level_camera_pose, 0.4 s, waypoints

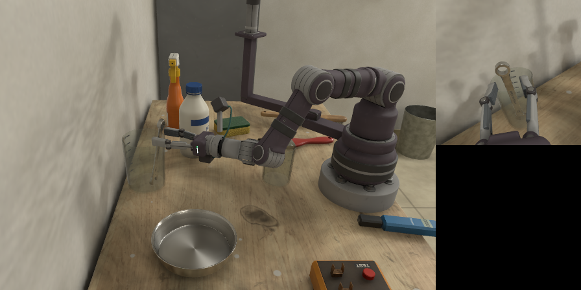R -100 352 678, -92 6 40, 40 0 92, 38. Camera 488, 1 48 88, 100 -3 0
R475588419408506540540500592038

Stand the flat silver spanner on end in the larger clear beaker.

R485583415410520539540500592081
